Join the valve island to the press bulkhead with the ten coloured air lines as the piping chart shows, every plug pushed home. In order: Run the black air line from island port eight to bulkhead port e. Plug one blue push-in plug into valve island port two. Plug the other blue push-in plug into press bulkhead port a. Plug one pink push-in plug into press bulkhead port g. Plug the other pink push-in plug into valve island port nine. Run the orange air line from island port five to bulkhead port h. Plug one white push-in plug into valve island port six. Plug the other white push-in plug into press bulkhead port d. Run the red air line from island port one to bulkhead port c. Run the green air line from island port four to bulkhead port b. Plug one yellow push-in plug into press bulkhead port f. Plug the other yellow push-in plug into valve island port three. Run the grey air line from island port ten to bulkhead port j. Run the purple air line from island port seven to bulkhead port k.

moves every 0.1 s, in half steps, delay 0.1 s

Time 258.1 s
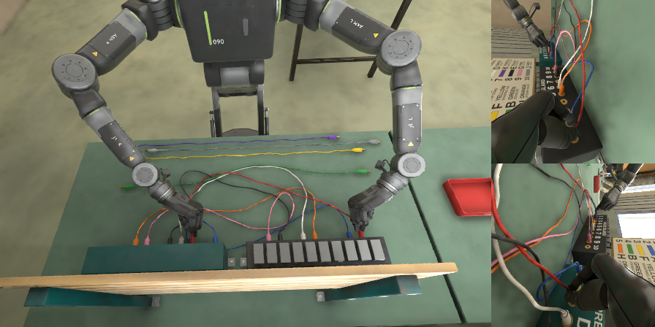C560 R453690299504569428600498504000t514539626i517552626m506545564r490543556l478542551e385612381 L578690302500569428600502501000t515459624i516446626m506455564r490458557l478459551e598615401

Rt500491499i498513500m500499508r500499505l501499504 Lt500511500i499490499m500501508r500501507
Rt500492499i498512498l500500502 Ll500500504
Rt500496500i500504499r500500502l500500502 Lt500503500r500500502l500500502
Rt500499500i500501500l500500502 Lm500500501
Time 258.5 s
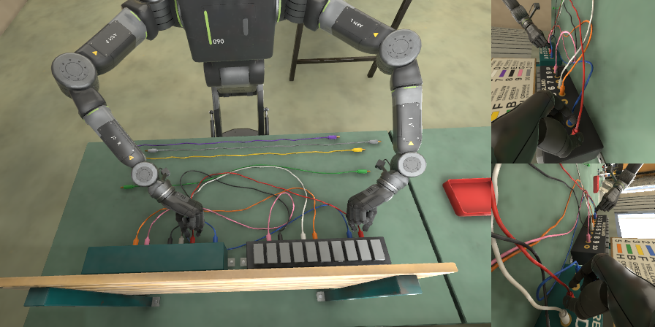C560 R453689299504569428600498504009t515530624i515564625m506543574r490541563l478540557e385612381 L578689302500569428600502501009t515470624i516436625m506457574r490460565l479461558e598615401

Ri500499500r500500502 Li499500500
Rr500500502l501500501
Ri500499500l501500501 Ll500500501
hold
Rl500499501
